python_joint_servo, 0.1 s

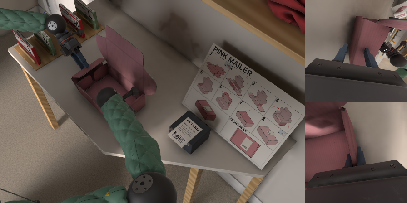R joints 117 33 -124 117 -107 58 -95, 753 -81 27, 44 3 -90, 7 -100 0, 9. L joints 92 63 -94 110 126 -52 37, 731 216 76, 5 -75 -66, 4 -66 75, 50. Torso joints 445. Base. Camera 347 -704 1185, 36 43 -82, 76 -65 0
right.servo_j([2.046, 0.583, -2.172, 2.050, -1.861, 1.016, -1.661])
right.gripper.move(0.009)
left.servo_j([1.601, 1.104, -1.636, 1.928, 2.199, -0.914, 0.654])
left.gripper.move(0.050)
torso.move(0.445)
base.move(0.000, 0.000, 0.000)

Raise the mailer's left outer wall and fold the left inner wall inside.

right.servo_j([2.042, 0.582, -2.176, 2.054, -1.890, 1.012, -1.642])
right.gripper.move(0.006)
left.servo_j([1.605, 1.066, -1.639, 1.936, 2.216, -0.860, 0.674])
torso.move(0.441)
